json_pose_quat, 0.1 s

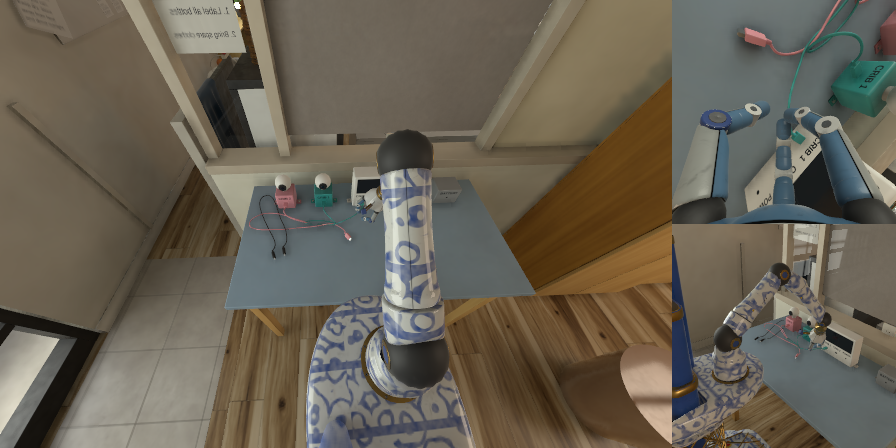R 588 -13 85, 24 38 -89, 93 18 33, 13, tips 0 -27 147, 7 4 147, -8 4 147. Base. Camera 14 144 786, 60 -5 -80, -9 -100 0
{"arm": {"position": [0.588, -0.013, 0.085], "rotation": [0.019, -0.596, -0.769, -0.230], "gripper": 0.013, "thumb": [0.000, -0.027, 0.147], "index": [0.007, 0.004, 0.147], "middle": [-0.008, 0.004, 0.147]}, "base": [0.000, 0.000, 0.000]}

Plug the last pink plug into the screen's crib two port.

{"arm": {"position": [0.583, -0.006, 0.085], "rotation": [0.006, -0.497, -0.847, -0.190], "gripper": 0.012, "thumb": [0.000, -0.026, 0.147], "index": [0.006, 0.004, 0.147], "middle": [-0.007, 0.004, 0.146]}}
